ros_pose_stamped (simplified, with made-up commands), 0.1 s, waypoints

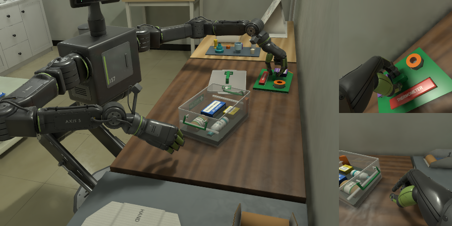R 482 -195 838, 8 61 -79, 99 2 11, 0, tips 15 37 124, 16 57 126, 6 44 75, -10 40 66, -21 39 59. L 584 484 824, 1 0 -100, -99 -14 -1, 17, tips 15 -31 124, 24 -63 125, 7 -62 125, -10 -40 66, -21 -39 59. Base. Camera 928 -879 1396, -49 72 -49, 84 53 -6
right_pose: {position: {x: 0.4822, y: -0.1954, z: 0.8377}, orientation: {x: -0.649, y: -0.686, z: -0.265, w: 0.192}}
right_gripper: {position: 0.0000}
right_thumb: {thumb_x: 0.0153, thumb_y: 0.0369, thumb_z: 0.1239}
right_index: {index_x: 0.0161, index_y: 0.0573, index_z: 0.1259}
right_middle: {middle_x: 0.0062, middle_y: 0.0438, middle_z: 0.0746}
right_ring: {ring_x: -0.0101, ring_y: 0.0401, ring_z: 0.0660}
right_little: {little_x: -0.0214, little_y: 0.0391, little_z: 0.0594}
left_pose: {position: {x: 0.5843, y: 0.4844, z: 0.8239}, orientation: {x: -0.754, y: 0.656, z: -0.003, w: 0.002}}
left_gripper: {position: 0.0166}
left_thumb: {thumb_x: 0.0152, thumb_y: -0.0306, thumb_z: 0.1241}
left_index: {index_x: 0.0235, index_y: -0.0629, index_z: 0.1252}
left_middle: {middle_x: 0.0066, middle_y: -0.0615, middle_z: 0.1251}
left_ring: {ring_x: -0.0098, ring_y: -0.0399, ring_z: 0.0665}
left_little: {little_x: -0.0212, little_y: -0.0393, little_z: 0.0595}
base: {forward: 0.0000, left: 0.0000, turn_left: 0.000}

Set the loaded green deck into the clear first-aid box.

right_pose: {position: {x: 0.4821, y: -0.1957, z: 0.8378}, orientation: {x: -0.649, y: -0.686, z: -0.266, w: 0.193}}
right_gripper: {position: 0.0002}
right_thumb: {thumb_x: 0.0150, thumb_y: 0.0368, thumb_z: 0.1241}
right_index: {index_x: 0.0157, index_y: 0.0574, index_z: 0.1250}
right_middle: {middle_x: 0.0061, middle_y: 0.0438, middle_z: 0.0739}
right_ring: {ring_x: -0.0102, ring_y: 0.0402, ring_z: 0.0657}
right_little: {little_x: -0.0207, little_y: 0.0389, little_z: 0.0597}
left_pose: {position: {x: 0.5843, y: 0.4845, z: 0.8191}, orientation: {x: -0.757, y: 0.653, z: -0.005, w: -0.001}}
left_gripper: {position: 0.0072}
left_thumb: {thumb_x: 0.0152, thumb_y: -0.0353, thumb_z: 0.1242}
left_index: {index_x: 0.0235, index_y: -0.0580, index_z: 0.1251}
left_middle: {middle_x: 0.0066, middle_y: -0.0556, middle_z: 0.1251}
left_ring: {ring_x: -0.0098, ring_y: -0.0400, ring_z: 0.0668}
left_little: {little_x: -0.0209, little_y: -0.0393, little_z: 0.0595}
base: {forward: -0.0001, left: -0.0004, turn_left: 0.000}
